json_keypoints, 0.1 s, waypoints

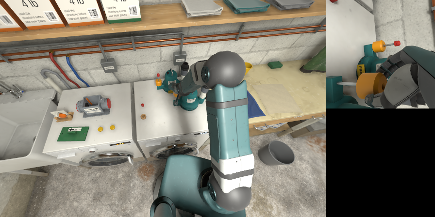R 597 251 170, 41 -25 -88, 52 85 0, 43, tips 15 17 124, 21 75 125, 4 74 125. Base. Head 15 58. Camera 6 191 879, 51 14 -85, 26 -97 0
{"arm": {"points": [548.4, 281.1, 275.6, 580.9, 224.3, 170.3, 613.6, 277.7, 170.1], "thumb": [15.2, 16.6, 124.2], "index": [20.8, 74.6, 125.0], "middle": [4.1, 73.8, 125.4]}, "base": [0.0, 0.0, 0.000], "head": [0.262, 1.012]}

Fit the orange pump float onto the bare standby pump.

{"arm": {"points": [548.3, 281.2, 225.5, 584.5, 230.3, 120.2, 609.9, 271.7, 120.1], "thumb": [16.3, 36.1, 120.4], "index": [20.3, 60.9, 122.2], "middle": [4.3, 66.6, 123.7]}, "head": [0.260, 1.010]}
